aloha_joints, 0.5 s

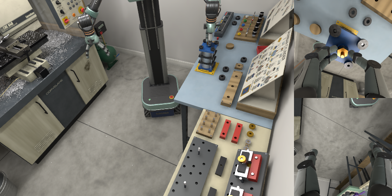R joints 7 40 118 45 -111 -70, 438 -361 1097, 12 2 -99, 0 100 2, 126, tips 0 -75 146, 12 74 147, -12 74 147. L joints 1 45 114 48 -108 -169, 406 394 1058, 0 0 -100, 99 -12 0, 27, tips 0 22 146, 12 -22 147, -12 -22 146. Torso joints 892. Base. Camera 1573 85 1866, -67 -11 -74, 1 99 -15
[0.023, 0.786, 1.986, 0.840, -1.883, -2.957, 0.21, 0.000, 0.022, 0.146, 0.012, -0.022, 0.147, -0.012, -0.022, 0.146, 0.121, 0.707, 2.061, 0.793, -1.932, -1.229, 1.00, 0.000, -0.075, 0.146, 0.012, 0.074, 0.147, -0.012, 0.074, 0.147, 0.892, 0.000, 0.000, 0.000]

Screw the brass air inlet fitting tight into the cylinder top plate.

[0.023, 0.784, 1.983, 0.838, -1.882, -2.759, 0.27, 0.000, 0.026, 0.146, 0.012, -0.025, 0.147, -0.012, -0.025, 0.146, 0.121, 0.707, 2.061, 0.793, -1.932, -1.229, 1.00, 0.000, -0.075, 0.146, 0.012, 0.074, 0.147, -0.012, 0.074, 0.147, 0.892, 0.000, 0.000, 0.000]
